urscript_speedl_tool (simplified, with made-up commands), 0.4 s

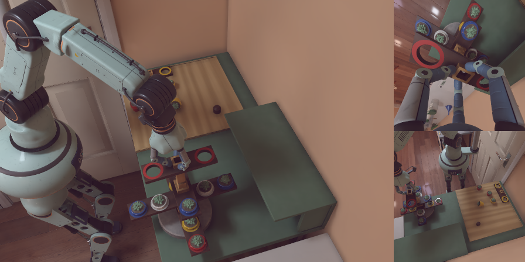R -91 820 594, 10 100 1, 95 -10 31, 24, tips 0 -16 144, 21 9 145, -20 8 145. Base. Camera 1130, -3 76 65, 100 4 0

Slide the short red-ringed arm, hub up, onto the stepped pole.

speedl(in_tool([0.001, -0.004, 0.010, 0.00, 0.00, 0.00]), a=5)
rq_move(239)
set_thumb([0.000, -0.003, 0.001])
set_index([0.000, 0.002, 0.000])
set_middle([0.000, 0.000, 0.000])
set_base([0.000, 0.000, 0.000])
